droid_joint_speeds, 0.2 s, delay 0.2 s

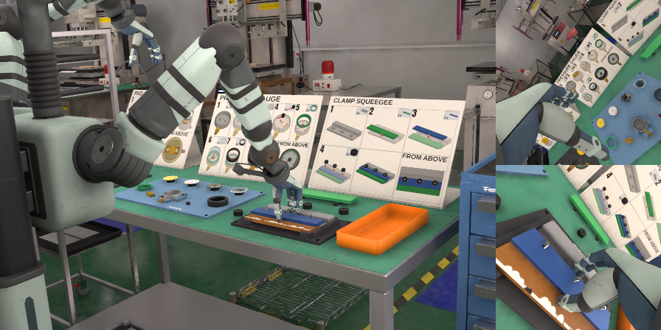R joints 149 30 -5 122 7 11 -28, 478 -311 836, -4 0 -100, 100 1 -4, 37, tips 12 11 105, 20 60 106, 5 60 105, -8 34 55. L joints 169 17 56 85 75 -42 -28, 442 123 1218, 0 0 -100, -100 0 0, 81, tips 13 10 103, 18 -89 104, 3 -89 105, -11 -90 102. Torso joints 626. Base. Camera -610 -1126 1298, 74 63 -24, 64 -77 -6

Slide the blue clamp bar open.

[0.04, -0.01, -0.01, 0.01, 0.01, -0.02, 0.01, 0.78, 0.005, 0.033, -0.011, -0.002, -0.030, -0.007, 0.000, -0.026, -0.008, 0.000, 0.000, -0.005, 0.00, 0.01, 0.00, 0.01, 0.00, 0.00, 0.00, 0.00, 0.000, 0.000, 0.000, 0.000, 0.000, 0.000, 0.000, 0.000, 0.000, 0.000, 0.000, 0.000, 0.000, 0.000, 0.000, 0.00]
